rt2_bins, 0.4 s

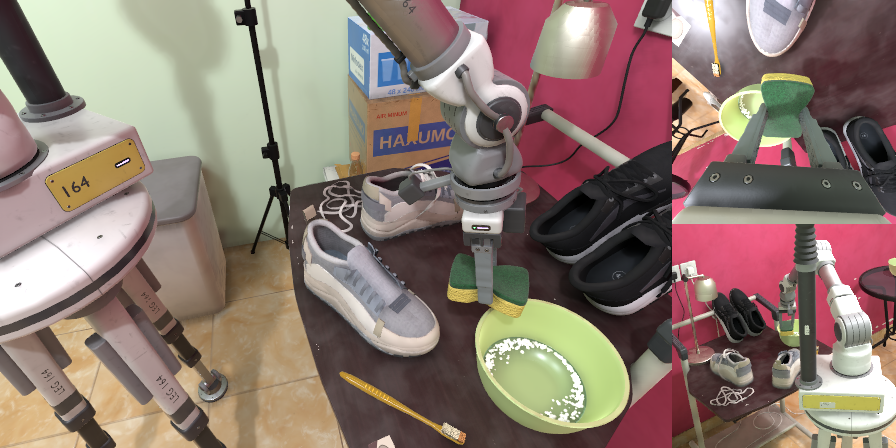R 582 294 153, 21 9 -97, -18 98 5, 45. Camera 603 -81 537, -44 62 -65, 84 54 -4

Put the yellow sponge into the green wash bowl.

0 185 113 117 123 126 156 117
